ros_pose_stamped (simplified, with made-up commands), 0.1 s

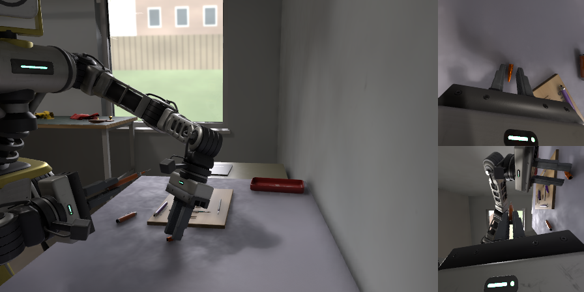R 393 -109 140, 22 97 10, 20 5 -98, 8. L 481 -22 20, -24 -33 -91, -81 59 0, 24. Base. Camera 780 -617 334, -31 93 -19, 95 31 0
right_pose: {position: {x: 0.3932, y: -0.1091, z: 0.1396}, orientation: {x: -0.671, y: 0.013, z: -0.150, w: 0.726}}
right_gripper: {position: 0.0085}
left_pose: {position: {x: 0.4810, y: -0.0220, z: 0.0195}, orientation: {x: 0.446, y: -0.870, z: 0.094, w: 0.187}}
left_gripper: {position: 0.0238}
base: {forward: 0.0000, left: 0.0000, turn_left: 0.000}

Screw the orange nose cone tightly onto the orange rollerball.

right_pose: {position: {x: 0.3931, y: -0.1090, z: 0.1395}, orientation: {x: -0.671, y: 0.013, z: -0.150, w: 0.726}}
right_gripper: {position: 0.0004}
left_pose: {position: {x: 0.4809, y: -0.0230, z: 0.0145}, orientation: {x: 0.446, y: -0.871, z: 0.094, w: 0.186}}
base: {forward: -0.0002, left: -0.0001, turn_left: 0.000}
